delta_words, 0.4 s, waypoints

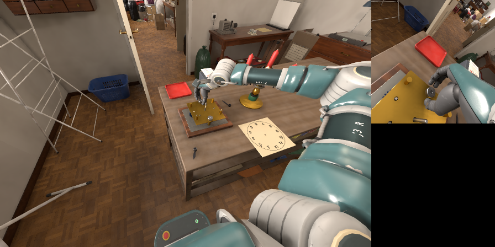R 78 422 511, 0 100 -1, -43 1 90, 33, tips 15 23 124, 24 70 125, 6 71 125, -10 41 64, -22 40 57. Base. Head -20 50. Camera 1353, 0 77 64, 100 0 0

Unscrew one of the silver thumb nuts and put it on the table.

R up 3 cw 34 open 1t500500500i500500500m500500500r500500502l500499502
